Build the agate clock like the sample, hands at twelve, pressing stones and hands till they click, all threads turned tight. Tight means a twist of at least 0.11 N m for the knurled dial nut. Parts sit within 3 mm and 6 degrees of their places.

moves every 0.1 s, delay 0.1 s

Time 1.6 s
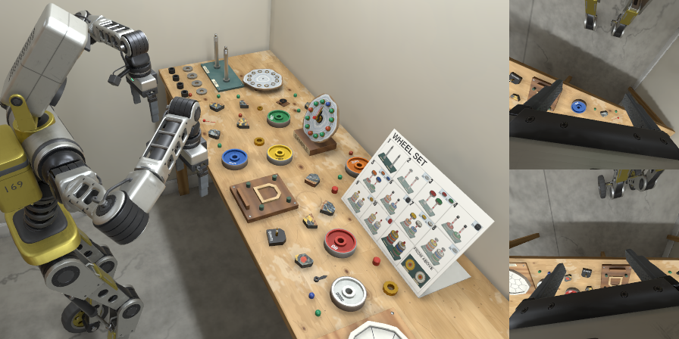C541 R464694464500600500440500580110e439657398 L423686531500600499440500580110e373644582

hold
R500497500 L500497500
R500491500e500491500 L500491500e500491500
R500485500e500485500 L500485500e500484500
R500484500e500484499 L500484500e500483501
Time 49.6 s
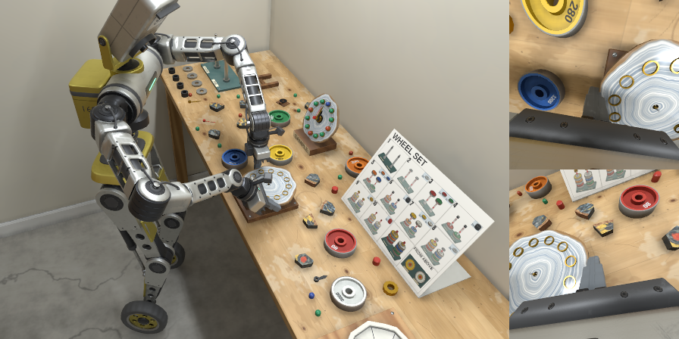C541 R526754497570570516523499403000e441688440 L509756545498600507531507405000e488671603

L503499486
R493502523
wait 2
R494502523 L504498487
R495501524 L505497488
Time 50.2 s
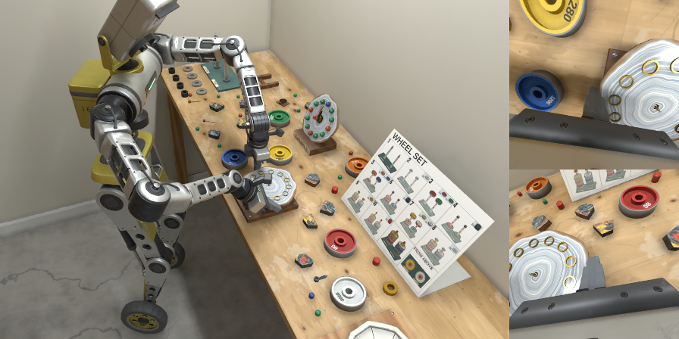C541 R526754497570569516523499403000e441688440 L508756545499600507531507405000e488671603

R494501524 L504497488
R492501523 L502497487
R490501521 L500497486
R489501521 L500497485
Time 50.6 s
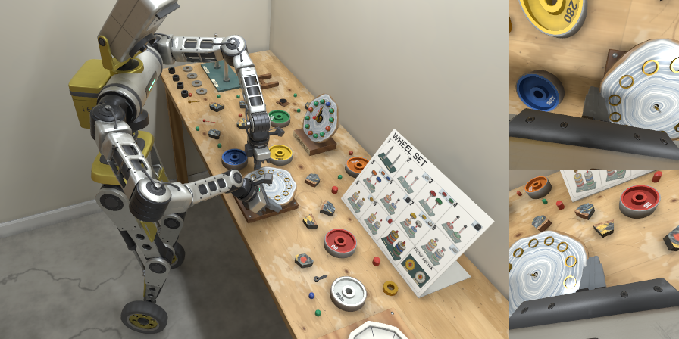C541 R526755497570569516523499403000e442688440 L509756545499600507531507405000e488671603

R491501521e503498502 L502498485
R494500522e506495503 L504498486
R496500522e507497504 L505498486
R497501522e505500503 L506497486
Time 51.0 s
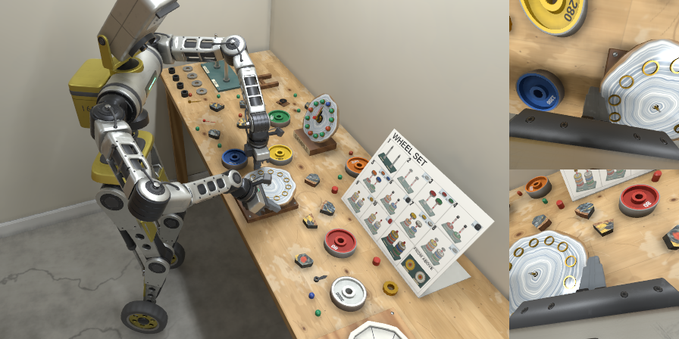C541 R526754497570569516523499403000e441687440 L508756545499600507531507405000e488671603

R495501522 L505497487
R492501523 L503497487
R491501524 L501498488
R490501524 L500498488
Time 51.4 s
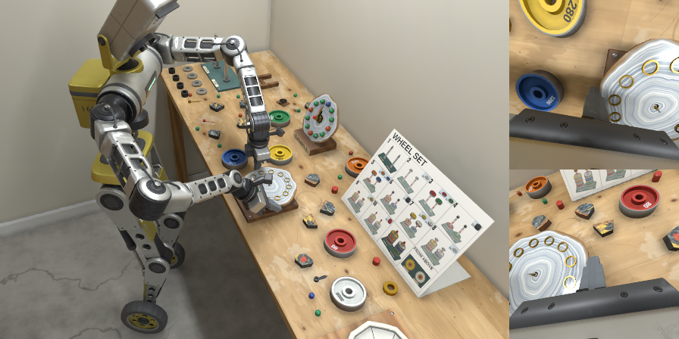C541 R526754497570569516523499403000e442687440 L509756545499600507531507405000e488671603

R491501523 L501498487
R493502522 L504499486
R495500521 L505497485
hold
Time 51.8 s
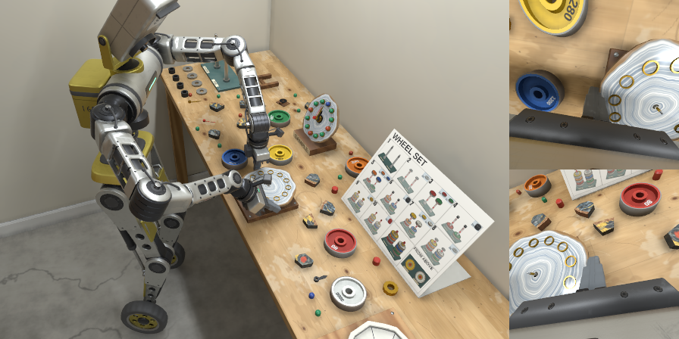C541 R526755497570570516523499403000e442688440 L508757545498600507531507405000e488671603

hold
hold
R494502522 L503499486
R494506522 L503503486
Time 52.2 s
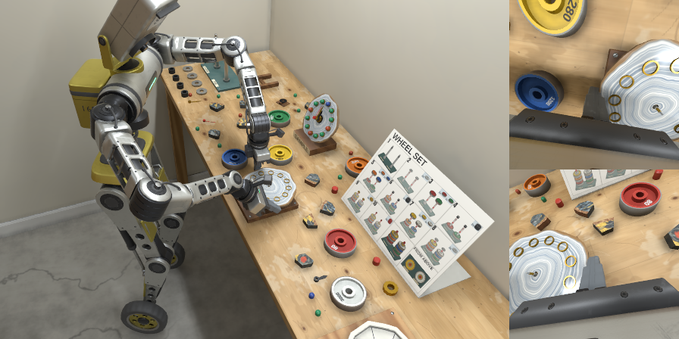C541 R526756497570570516523499403000e442688440 L509757545498600507531507405000e488671603

R493508522 L503505486
R493506522 L503504486
hold
L502497486
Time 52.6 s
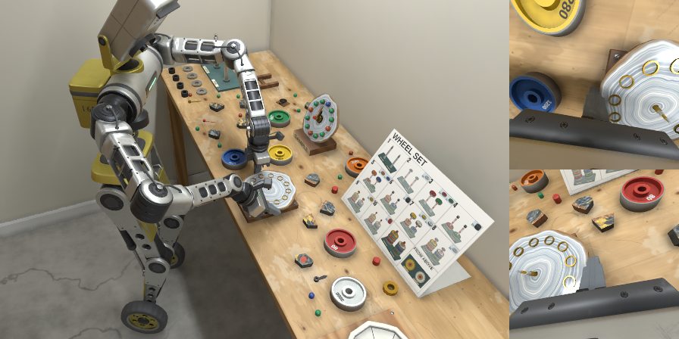C541 R526759497570570516523499403000e442690441 L509761545498600507531507405000e488674602

R494499522
hold
L503496487
R495498518 L502497491
R497498513 L501497495
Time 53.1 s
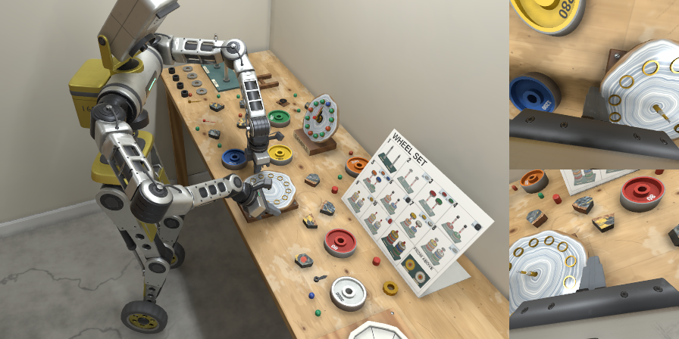C541 R526759497570570516524499403000e442690441 L509761545499600507531507405000e488674602

R498498508 L500498499
R499497503 L500498502
R500497499 L499499503
R502497497 L500499504
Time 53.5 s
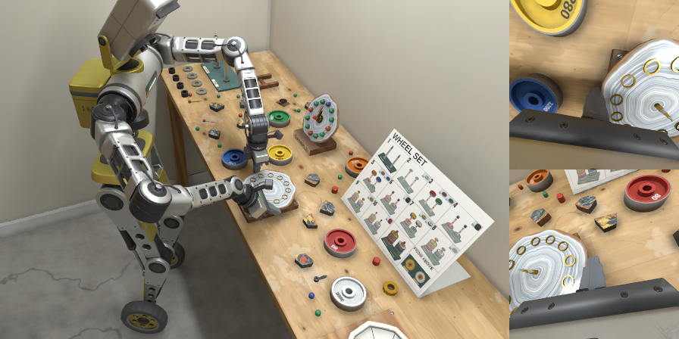C541 R526759497568570521528502404000e442689440 L508761547500600504530504405000e488673605

L500500504
hold
hold
hold
R500498497
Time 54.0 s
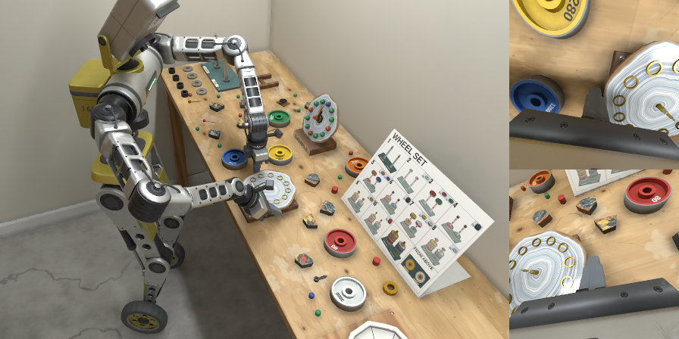C541 R526758496568569523529503404000e441688440 L508761548500600503530503405000e489672607

R501495495 L500498500
R501486496e498489497 L500486500
R499476499e497484496 L501475503500500500540
R494468498499502503500e494478494 L504473517501498499540
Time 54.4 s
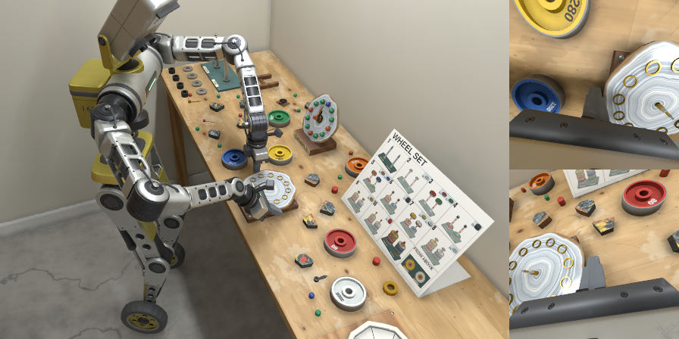C541 R527756495568569523529503404000e440686439 L508759548500600503530503405000e488671607

R487467495499505507500e494476495 L507479532502496498538
R481472493499508511500 L511489546502495496500
R476479492498510513500 L513497553502495495500
R474482491497510514500 L513501556502494495500e492488539
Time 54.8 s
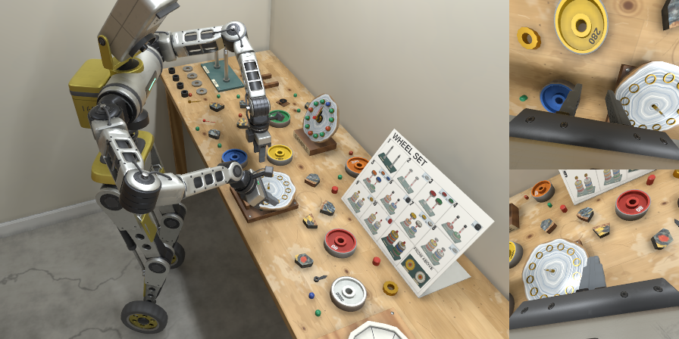C541 R522743493563575518522504403000e437677437 L511750560503600505534504406044e488663618

R473483491498511514500 L513502557503494496500e491493538
R473483491498511515500 L513502556503494496500e489503543
R473482491498511515500 L513503557503494495500e487508543
R475483492497510514500 L513503557502494495500e484511543
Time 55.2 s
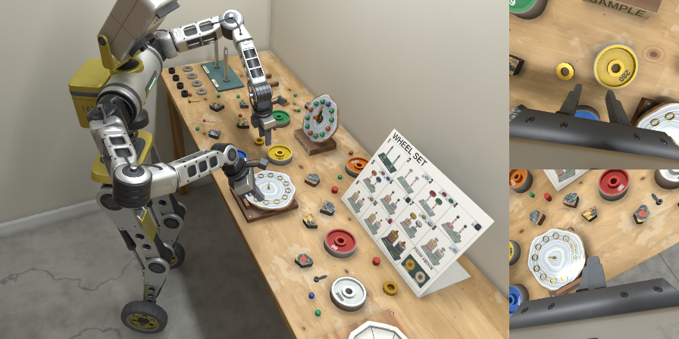C541 R510735489548587506506504400000e434671436 L517750584509599509542504410044e484661636

R477484492498509512500 L513502556502494495500e482509540
R482488494498507509500 L513502556503494496500e481512537
R488492496499505507500 L513502556503494496500e479512535
R494496498 L513502557503494495500e479508530
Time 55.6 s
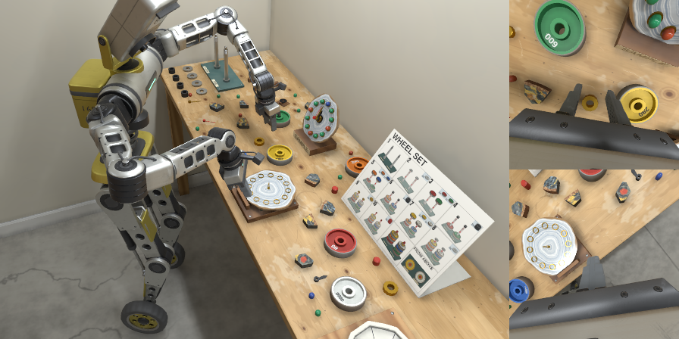C541 R500728486533594499493501400000e433667435 L523751608515598513551504414044e476666653

L513502557503494495500e479510527
L513501556503494495500e479511525
L513502556503494495500
L513502557503494495500
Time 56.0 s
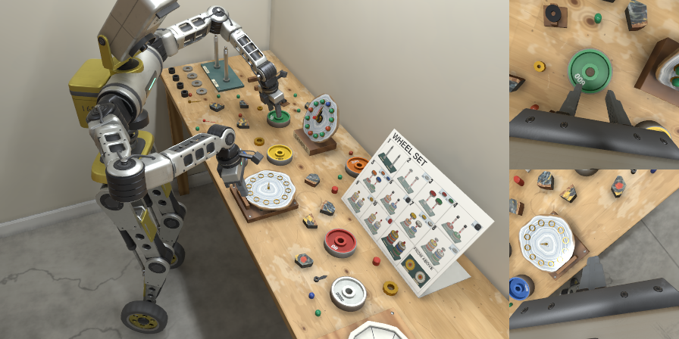C541 R499727486530595498491501400000e433666435 L528752632521596518558503419044e467670666

L513502556502494495500
L512501554502494495500
L512501550503494496500
L509501540502496497500
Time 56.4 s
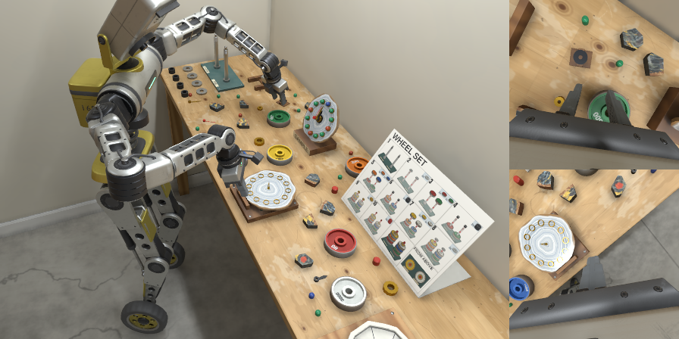C541 R499727486530595498491500400000e433666435 L534753656526594523565501424044e460673672

L506501527501497497500
L503500514
hold
hold
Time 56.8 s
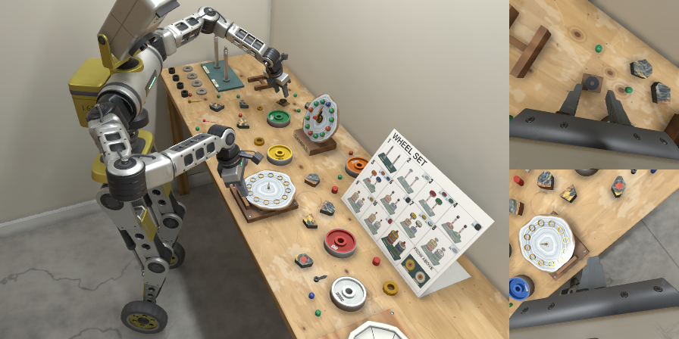C541 R499727486530595498491500400000e433666435 L537753669528592527569500428044e458674674

hold
hold
hold
Re500503501 L501508502e501507499
L501516504
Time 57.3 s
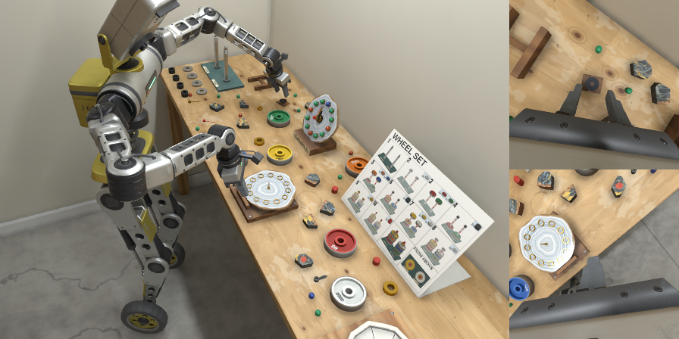C541 R499727486530595498491500400000e433666435 L537753669528592527569500428044e458674674

L502520506
L505519506500499500500
L504518505
L504513503
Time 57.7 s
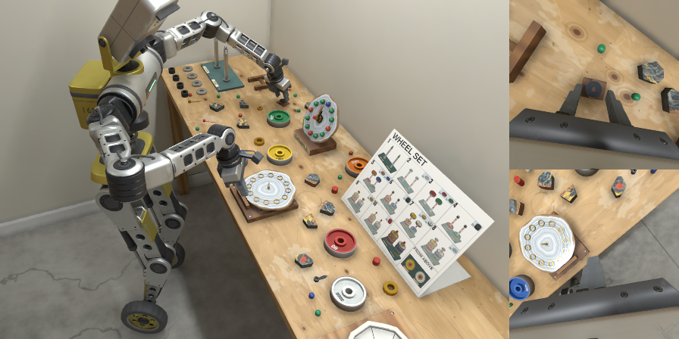C541 R499727486530595498491500400000e432667436 L538762671528592527570500428044e460678672

L502507502
hold
hold
L500500500500500500497
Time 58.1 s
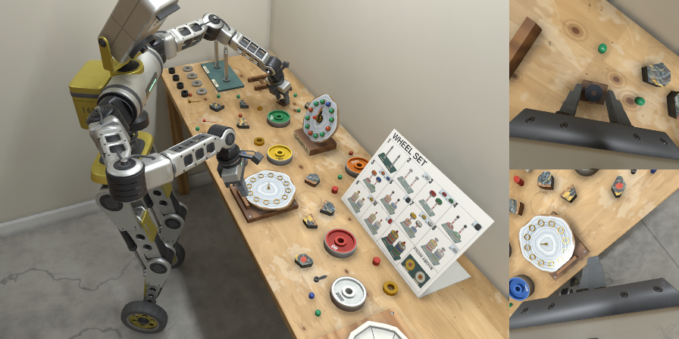C541 R499727486530595498491500400000e432667436 L539764672528592527570500428044e462680671

L500500500500500500496
L500500500500500500497
hold
L500500500500500500497
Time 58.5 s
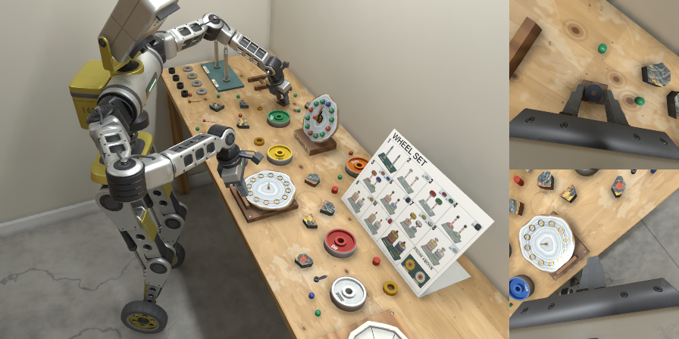C541 R499727486530595498491500400000e432667436 L539764672528592527570500428038e462680671

hold
L500500500500500500497
hold
L500500500500500500497
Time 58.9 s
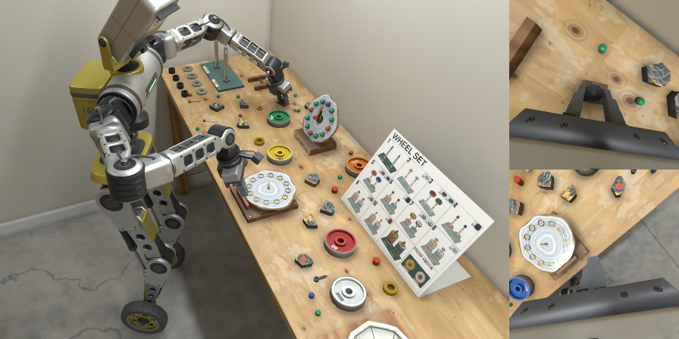C541 R499727486530595498491500400000e432667436 L539764672528592527570500428032e462680671

hold
L499498499
L497489496
L494479491500501500500
L492475479500504500500
L491478466501507500500
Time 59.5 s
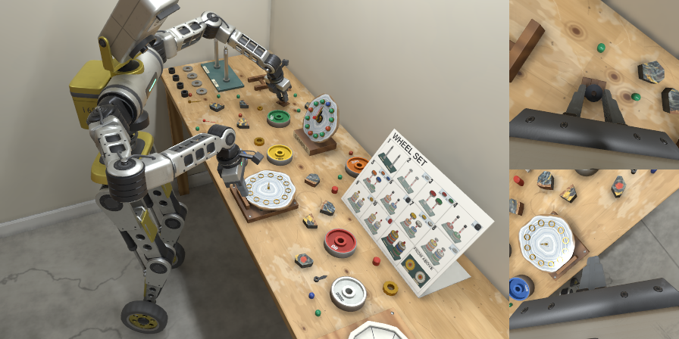C541 R499727486530595498491500400000e432667436 L538760670528592527569500428031e460678673

L493486455500510500500
L495492448500512500500e509493493
L495495446500513500500e513493490
L494495446500513500500e512495490
